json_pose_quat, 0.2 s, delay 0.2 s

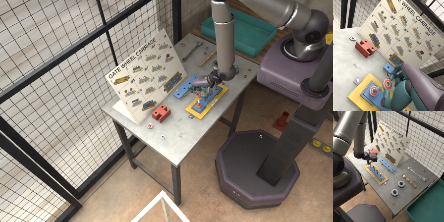R 370 214 889, 0 1 -100, 99 15 0, 14, tips 18 26 107, 18 66 108, 7 44 63, -10 42 56, -22 42 51. Base. Camera -74 897 1883, 41 -42 -81, -76 -65 -6
{"arm": {"position": [0.370, 0.214, 0.889], "rotation": [0.002, -0.652, -0.758, -0.002], "gripper": 0.014, "thumb": [0.018, 0.026, 0.107], "index": [0.018, 0.066, 0.108], "middle": [0.007, 0.044, 0.063], "ring": [-0.010, 0.042, 0.056], "little": [-0.022, 0.042, 0.051]}, "base": [0.000, 0.000, 0.000]}

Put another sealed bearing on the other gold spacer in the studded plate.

{"arm": {"position": [0.359, 0.103, 0.892], "rotation": [0.002, -0.692, -0.722, 0.003], "gripper": 0.000, "thumb": [0.019, 0.041, 0.100], "index": [0.021, 0.051, 0.100], "middle": [0.007, 0.045, 0.063], "ring": [-0.010, 0.042, 0.057], "little": [-0.021, 0.041, 0.052]}}
